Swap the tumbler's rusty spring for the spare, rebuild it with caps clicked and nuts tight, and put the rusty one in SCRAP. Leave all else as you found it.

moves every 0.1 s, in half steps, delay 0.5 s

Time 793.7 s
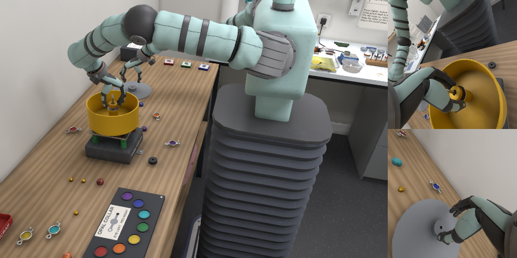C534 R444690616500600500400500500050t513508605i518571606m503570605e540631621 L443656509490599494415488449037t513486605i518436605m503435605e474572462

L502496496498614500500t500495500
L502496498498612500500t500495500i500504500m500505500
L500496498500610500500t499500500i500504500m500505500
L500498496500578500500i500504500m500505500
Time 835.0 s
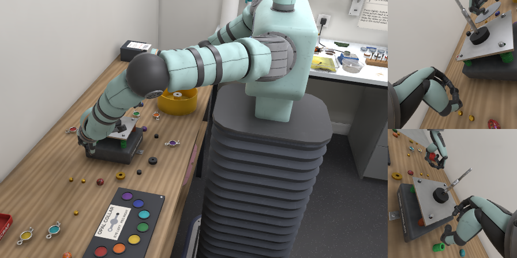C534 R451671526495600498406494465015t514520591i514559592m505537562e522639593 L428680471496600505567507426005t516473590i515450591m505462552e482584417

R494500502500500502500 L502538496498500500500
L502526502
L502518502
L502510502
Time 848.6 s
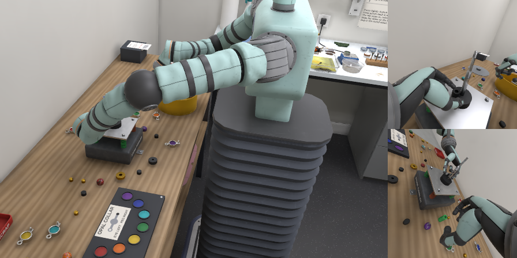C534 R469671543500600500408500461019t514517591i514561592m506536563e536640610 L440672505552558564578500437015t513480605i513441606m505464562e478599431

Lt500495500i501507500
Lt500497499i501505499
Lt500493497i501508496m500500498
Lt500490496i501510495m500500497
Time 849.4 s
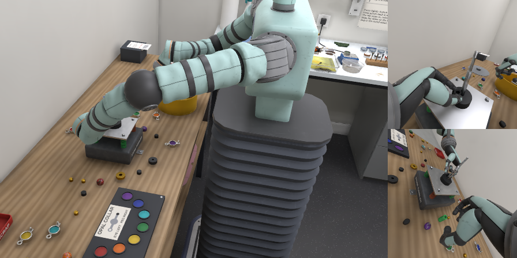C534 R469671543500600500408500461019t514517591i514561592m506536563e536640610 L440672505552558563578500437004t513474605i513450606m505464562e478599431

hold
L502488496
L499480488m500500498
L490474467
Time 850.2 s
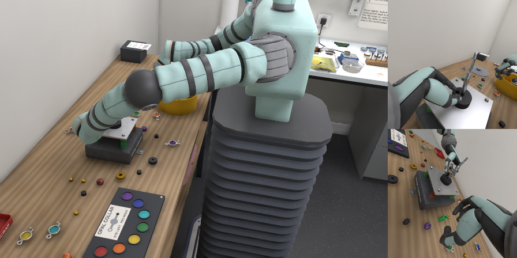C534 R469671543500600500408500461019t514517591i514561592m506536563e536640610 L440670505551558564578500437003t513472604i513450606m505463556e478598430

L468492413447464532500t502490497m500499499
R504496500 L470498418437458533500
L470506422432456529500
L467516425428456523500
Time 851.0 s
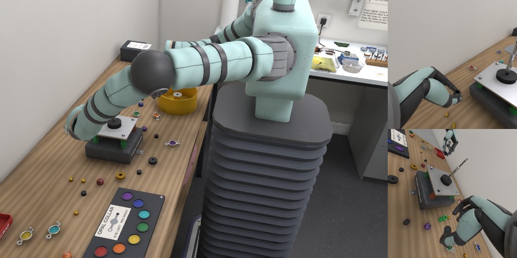C534 R469671542500600500408500461019t514517591i514561592m506536563e536640610 L426667471517589542593499463004t514473604i513450606m506462553e484579415

L478582472428460495500e479634595
L493582487450472492500e499642564
L502574494474484496500e513624537
L504556498490494499500e517590519
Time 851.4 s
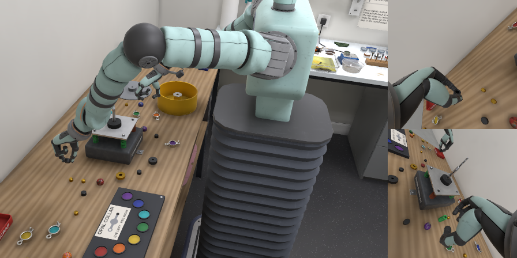C534 R469671542500600500408500461019t514517591i514561592m506536563e536640609 L417675453500600491600499497004t514473604i513450606m506462553e479571428

L504538500e516560507
L504522502
L504514502
L502506502
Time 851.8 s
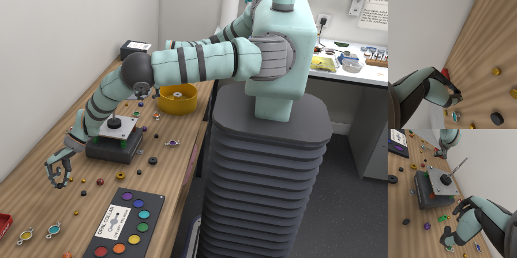C534 R469671543500600500408500461019t514517591i514561592m506536563e535640609 L413692446512586451597499522004t514473604i513450606m506462553e474595446

hold
hold
Lt500490497
Lt500492498i502508498
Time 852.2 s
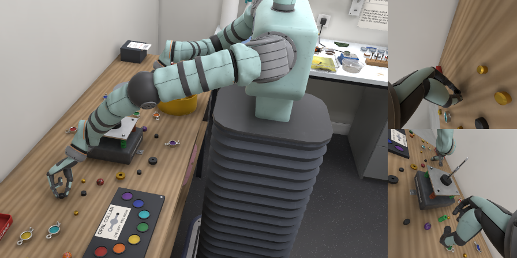C534 R469671542500600500408500461019t514517591i514561592m506536563e536640609 L414700445513585449597500524004t514473604i513450606m506462553e477608448

Lt500497499i500503499
Lt500501500i500499500
Lt500501500
Lt501502500i500498500
Lt501502500i500498500
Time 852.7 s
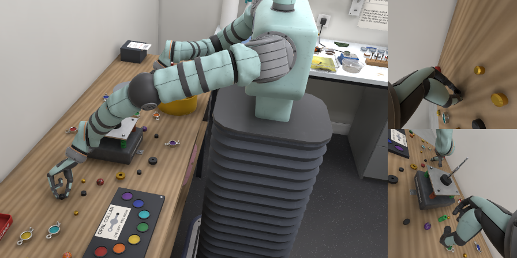C534 R469671542500600500408500461019t514517591i514561592m506536563e536640609 L413700445513585449597500524004t514473604i513450606m506462553e477609448

Lt500506500i499494500m500500501
Li499494500m500500503
Lt499503500m500501506
Lm500501503
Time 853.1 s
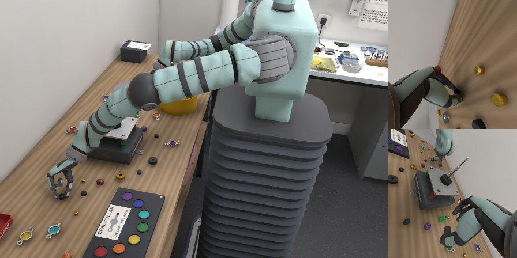C534 R469671542500600500408500461019t514517591i514561592m506536563e536640609 L413700445513585449597500524006t513474605i513448606m506462553e477609448

Lm500502504
Lm500501503
hold
Lm500500502
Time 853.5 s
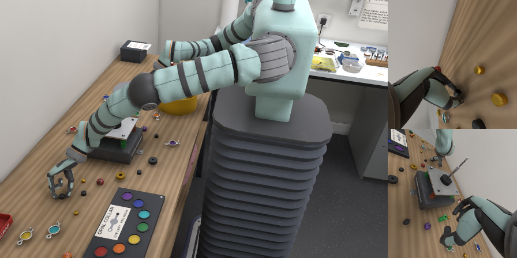C534 R469671542500600500408500461019t514517591i514561592m506536563e536640609 L413700445513585449597500524013t514479605i512443606m506462554e477609448

L502496500502500502500
L502490496520500505500
L505482490541500509500m500499501
L507480484559500514500
L507482480569500517500
L510484479571500517500
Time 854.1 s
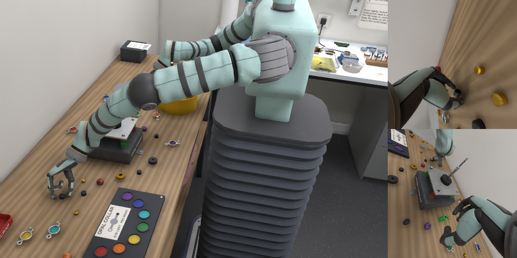C534 R469671542500600500408500461019t514517591i514561592m506536563e536640609 L413700445513585449597500524014t513480605i512441606m506464560e477609448

L510488479573500515500
L510492479573500515500
L510496479573500517500
L508498477571500517500
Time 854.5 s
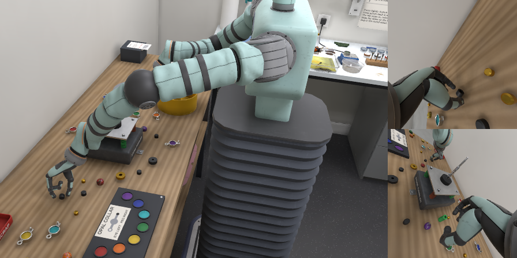C534 R469671543500600500408500461019t514517591i514561592m506536563e536640610 L413698444506596474597501524014t513480605i512441606m506464562e477601435

L508500473567500517500
L508502477557500516500
L507506482545500513500
L505506490531498508500
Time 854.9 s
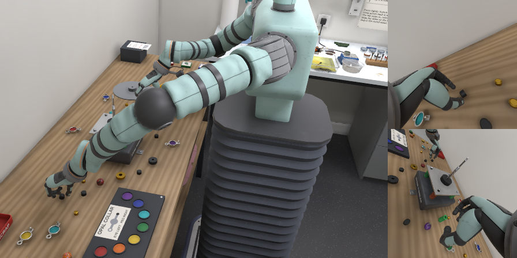C534 R469671542500600500408500461019t514517591i514561592m506536563e536640609 L414696442494596527597499524014t513480605i512441606m506464562e487602413

L504502498520498505500
L504500500510500505500
L502496500504500502500
L504496502
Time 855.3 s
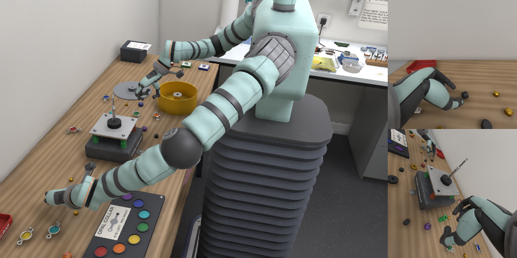C534 R469671542500600500408500461019t514517591i514561592m506536563e536640610 L415696439484571569597499523014t513480605i512441606m506464562e501620405

hold
hold
hold
hold
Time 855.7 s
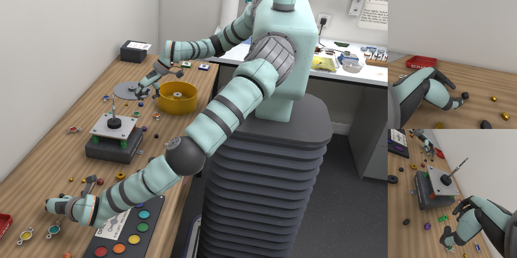C534 R469671542500600500408500461019t514517591i514561592m506536563e535640609 L415697437481558579597500524014t513480605i512441606m506464562e503627408

hold
L502496502
hold
L502494502
hold
L502496502
hold
L502498504
L499504514
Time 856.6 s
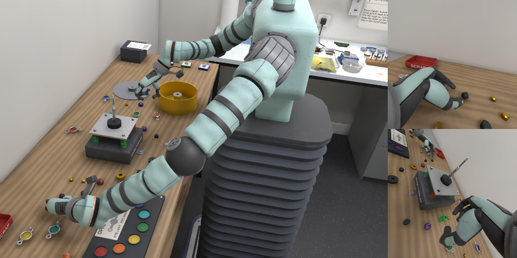C534 R469671542500600500408500461019t514517591i514561592m506536563e535640609 L415697437481557580597500524014t513480605i512441606m506464562e503627409

L498510524
L496510524
L497508520
L499504516
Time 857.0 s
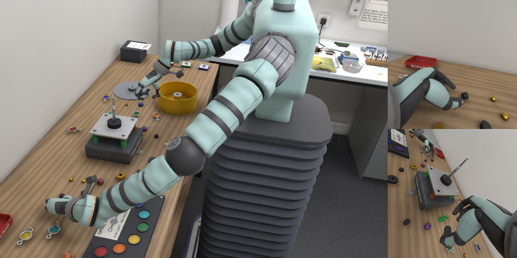C534 R469671542500600500408500461019t514517591i514561592m506536563e535640609 L415697438481557580597500524014t513480605i512441606m506464562e503627409

L501502512
hold
hold
Lt500497500i501506500
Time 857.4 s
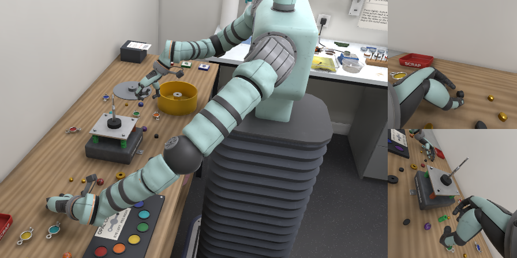C534 R469671542500600500408500461019t514517591i514561592m506536563e535640609 L414700442481557580597500524014t513480605i512441606m506464562e502629412

Lt500495500i501508500
Lt500495500i501508500
Lt500495500i501508500
Lt500495500i501508500
Lt500498499i501505498
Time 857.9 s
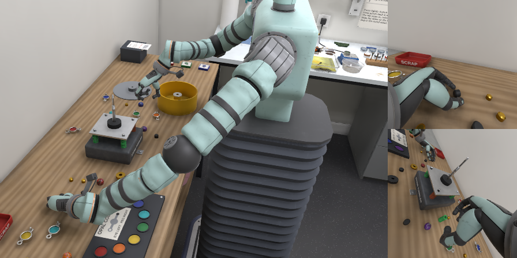C534 R469671542500600500408500461019t514517591i514561592m506536563e535640609 L414701444481557580597500524014t513480605i512441606m506464562e501630414

Lt500494498i501508497m500500499
Lt500490496i501510495m500500497
Lt501489497
Lt501489497i502510497m500500497
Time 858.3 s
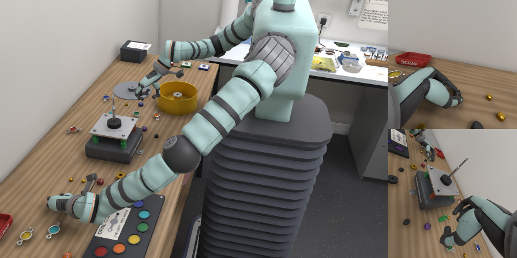C534 R469671542500600500408500461019t514517591i514561592m506536563e535640609 L414701444481557580597500524006t513475605i513449606m506464562e501630414

Lm500500497
hold
Lm500500497
L502496502498500500500
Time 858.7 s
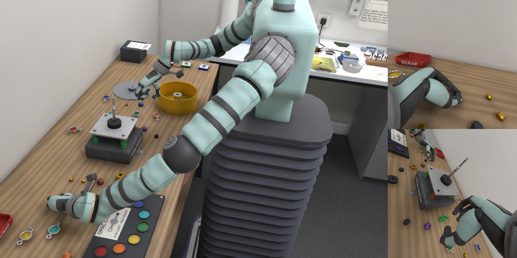C534 R469671542500600500408500461019t514517591i514561592m506536563e535640609 L414701444481557580597500524004t513475604i513452606m506464561e501630414

L502490502492500499500
L502482502482500497500i501511496m500500498
L500478506463500491500
L499478510445500486500
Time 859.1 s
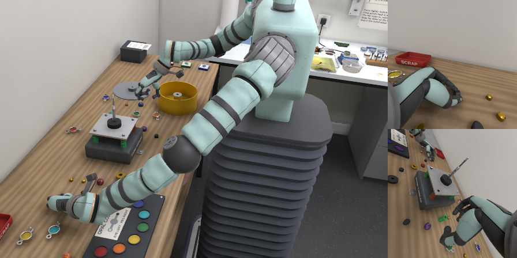C534 R469671542500600500408500461019t514517591i514561592m506536563e535640609 L414701444481557580597500524004t513474604i514452606m506463557e501630414

L501478512435500483500m500499499
L501480510431500483500
L499484508429500483500
L499488508429500483500
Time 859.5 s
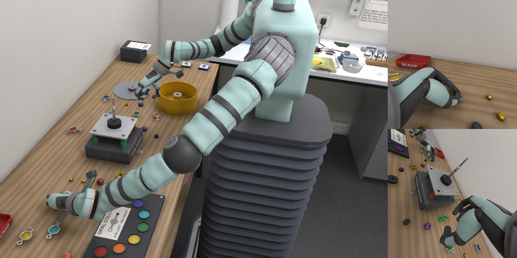C534 R469671542500600500408500461019t514517591i514561592m506536563e535640609 L414700444481563575597500524004t513474604i514452606m506463555e501628411

L497492508427500483500e442458606
L495500508427500483500e463502598
L499506512431500483500e479534591
L501510512437500483500
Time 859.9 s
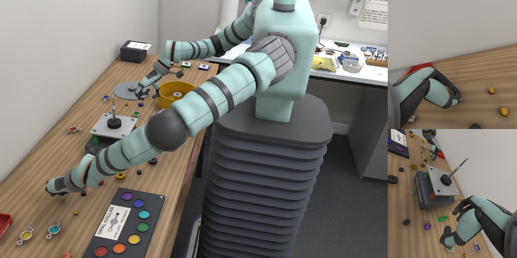C534 R469671542500600500408500461019t514517591i514561592m506536563e536640609 L414697445490591539597500524004t513474604i513452606m506463553e490607411

L501508510449500486500
L501506510463500491500
L502506506480500497500
L504508502t501492498i501508497
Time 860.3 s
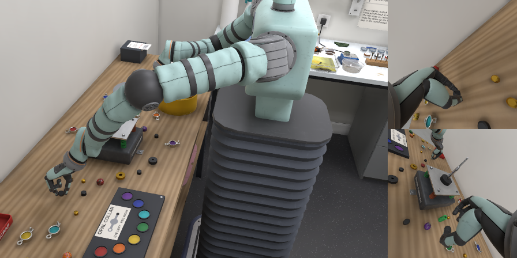C534 R469671542500600500408500461019t514517591i514561592m506536563e535640609 L413697445503599487597501524004t513474604i513452606m506462553e478598430

L504504502t500497499i500503499
L502500500t500501500i500499500
Lt500501500i500499500
Lt500502500i500498500
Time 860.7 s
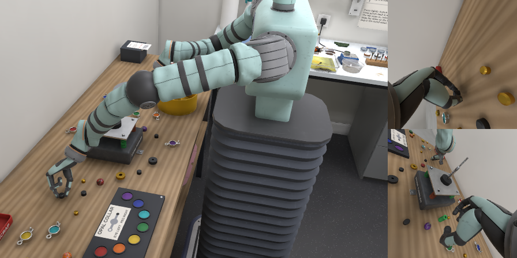C534 R469671542500600500408500461019t514517591i514561592m506536563e536640609 L413699445512586451597500524004t513474604i513452606m506462553e477607446

Lt500502500i500498500
Lt500506500i499493500m500500501
Li499492499m500501504
Lt500503500
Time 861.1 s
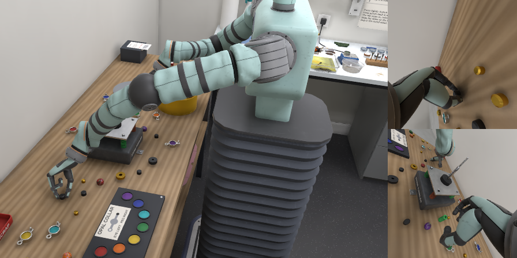C534 R469671542500600500408500461019t514517591i514561592m506536563e536640609 L413701445513585448597500524006t513475604i513451606m506462553e478610448

Lt500499500m499501506
L502494500t500499500i500499500
L502482498504502500500m500500504
L504470498510506503500m500500502
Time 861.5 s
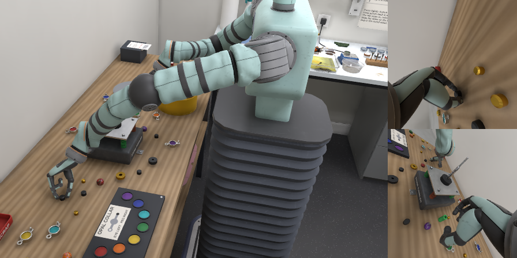C534 R469671543500600500408500461019t514517591i514561592m506536563e536640609 L413701445513585448597500524011t513478604i513447606m506462553e478610448

L504472496520510503500m500500502
L504480494528514504500
L504482496532516504500m500499501
L504482496532516504500
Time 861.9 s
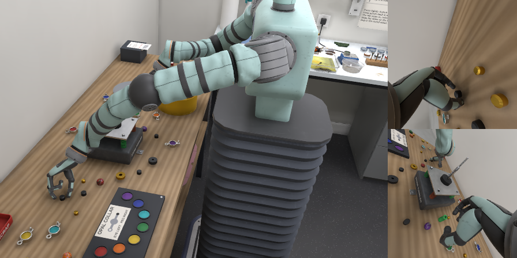C534 R469671542500600500408500461019t514517591i514561592m506536563e536640609 L413700445513585448597500524015t513480604i512441605m505464559e478610448

L502482494532516504500
L502482494532518502500e512478453
L504482496530516500500e513484459
L502484496528514500500e515492463
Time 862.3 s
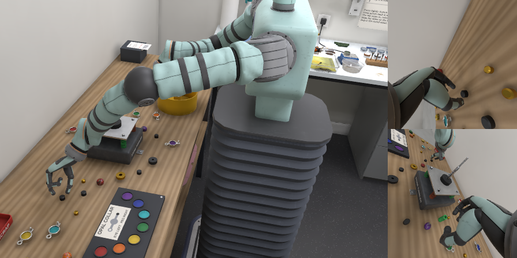C534 R469671543500600500408500461019t514517591i514561592m506536563e536640609 L413696445507591460599500517015t513480604i512441605m505464562e476600439

L502486496522512500500e512496473
L504492496514508499500e507500484
L502494498
L502496500502500500500
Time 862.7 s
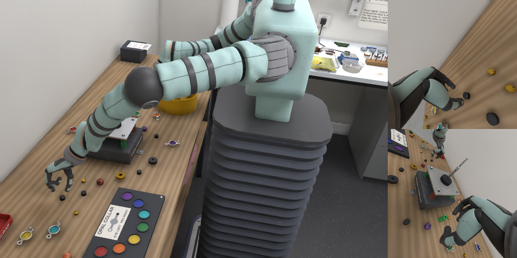C534 R469671542500600500408500461019t514517591i514561592m506536563e536640609 L413693445500598482600500504015t513480604i512441605m505463562e479594426

hold
hold
hold
hold
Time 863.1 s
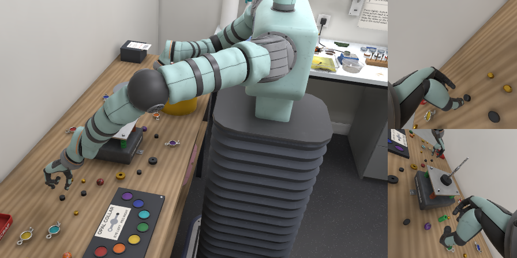C534 R469671542500600500408500461019t514517591i514561592m506536563e536640609 L414691445500600499600500495015t513480604i512441605m505463562e481593420

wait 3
Lt500503501i501496501m500500504
Lt500512502i501487502m499496519
Lt500522501i504477501m498476537
Lt500525498i506478499m499457537
Lt500518497i506484497m501456522
Lm502468506
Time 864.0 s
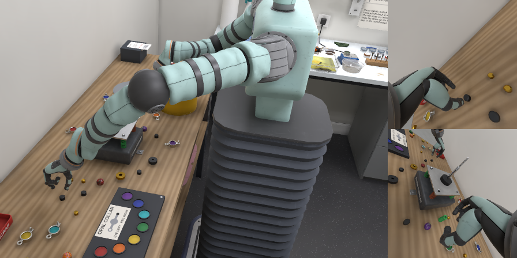C534 R469671542500600500408500461019t514517591i514561592m506536563e536640609 L414691444500600500600500495016t513480604i512441605m505463562e482593419

hold
hold
L511488519504504500500t500498501i500503501m500502500
L521478540510510499500t500496501i500505501m500504500
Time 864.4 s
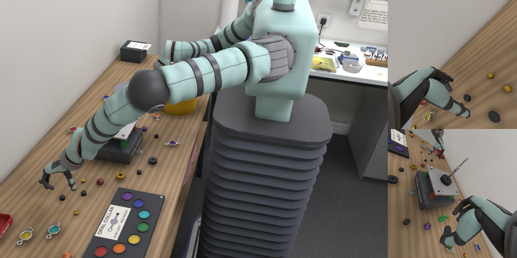C534 R469671542500600500408500461019t514517591i514561592m506536563e536640609 L414691444500600500600500495066t512504605i517417606m504433604e482593419

L530470558514514499500t500495501m500504500
L537464575516516499500i500504500m500504500
L542462583516518497500t501497501i500503500m500504500
L542462583518520495500t501497500
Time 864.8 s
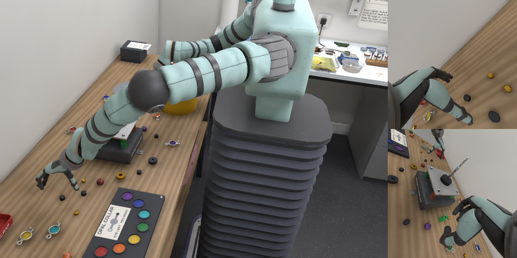C534 R469671542500600500408500461019t514517591i514561592m506536563e536640609 L414690445500600500600500494080t512510603i520411604m505411606e482593419

L540462585518520495500t500499500i500499500m500499500e495478508
L540462585518518495500t500498500i500502500m500501500e491478515
L542464585519518493500t500500499i500501500e491482517
L542464585519520491500t500499500m500501500
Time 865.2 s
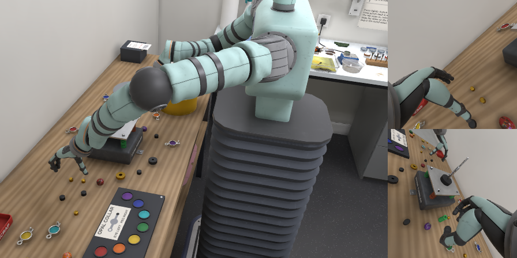C534 R469671542500600500408500461019t514517591i514561592m506536563e536640609 L420684459501599511599500483075t512505604i520418606m505417606e483590416

L542464587519520493500t500494501i500502501m500503500
L540468585517518493500t499500500i501500500m500501500
L536474577515518493500
L531480564513514493500t500503499i500499499m500499500
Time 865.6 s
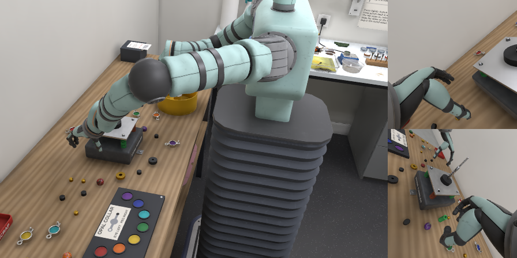C534 R469671542500600500408500461019t514517591i514561592m506536563e536640609 L429676478507597523595500470071t513502605i520420606m505418606e482585417

L524486550510510495500
L518494533506508496500
L511500519504506498500
L507502511504502498500
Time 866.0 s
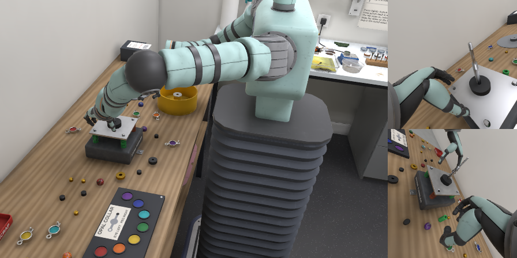C534 R469671542500600500408500461019t514517591i514561592m506536563e536640609 L438669498517593534590500456067t513500605i520421606m505420606e480583422

hold
hold
L502498500
hold
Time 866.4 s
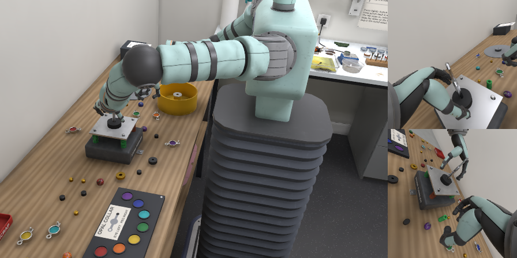C534 R469671542500600500408500461019t514517591i514561592m506536563e536640609 L443667508523590538586500449070t513502604i520420605m505420606e478583427

hold
hold
hold
hold
hold
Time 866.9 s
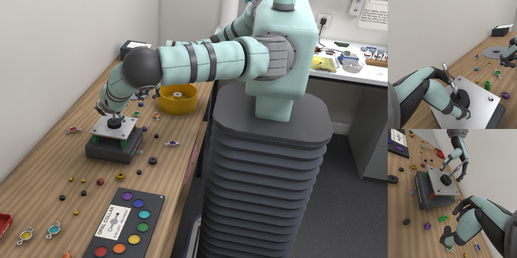C534 R469671542500600500408500461019t514517591i514561592m506536563e536640609 L443668509523589539586500449070t513502604i520420605m505420606e478584427

L504498498
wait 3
L504510500
L504522498
L504520498
L502516498
L502512500
